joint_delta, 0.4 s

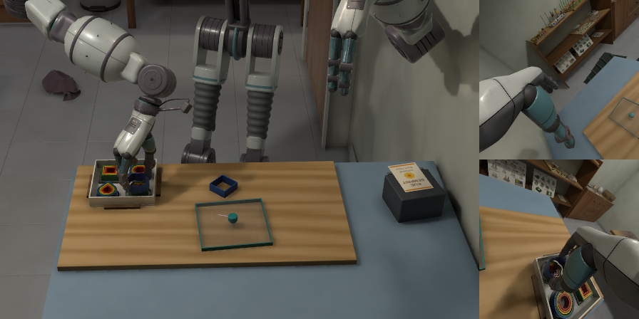R joints 87 33 -104 106 -147 83 -68, 658 -62 855, 0 1 -100, 91 -41 0, 35, tips 21 19 153, 22 95 155, 9 55 80. L joints 66 48 -12 101 51 -103 17, 714 441 1279, 0 0 -100, -100 0 0, 119, tips 21 13 152, 30 -130 154, 6 -130 154. Torso joints 539. Base. Camera 2160 613 2077, -79 -21 -58, -27 96 1

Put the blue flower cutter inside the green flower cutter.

R495500500495499493502485t502507499i500495499m500499501 B500500500
